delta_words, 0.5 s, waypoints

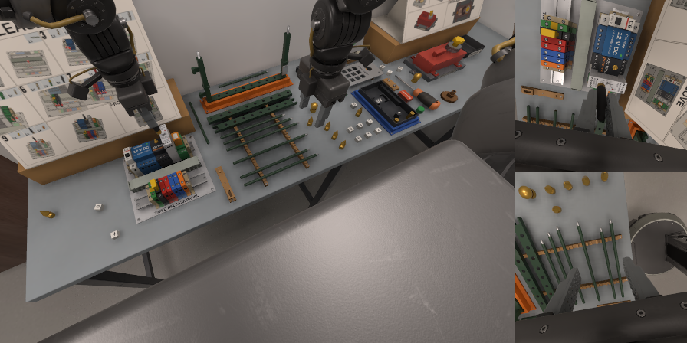R 133 409 391, 0 100 0, 45 0 -89, 59. L -261 415 374, 0 100 0, -42 0 91, 14. Base. Camera 1384, 0 88 48, 100 0 0

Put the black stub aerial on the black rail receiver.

R right 0 L left 32 down 37 away 12 ccw 1 close 7 B500500500
